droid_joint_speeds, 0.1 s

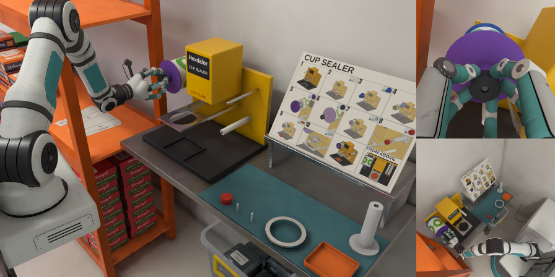R joints -50 47 103 47 -69 102, 641 438 1052, 99 14 1, 12 -83 -54, 36, tips 0 -25 146, 23 -9 146, 20 15 145, -7 26 146, -27 -4 146. Torso joints 704. Base. Camera 6 -747 1619, 50 68 -53, 81 -59 0

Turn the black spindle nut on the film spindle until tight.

[0.00, 0.00, 0.00, 0.00, 0.00, 0.00, 0.77, 0.000, -0.009, -0.003, 0.000, 0.000, 0.000, 0.000, 0.000, 0.000, 0.000, 0.000, 0.000, 0.000, 0.000, 0.000, 0.000, 0.000, 0.000, 0.00]
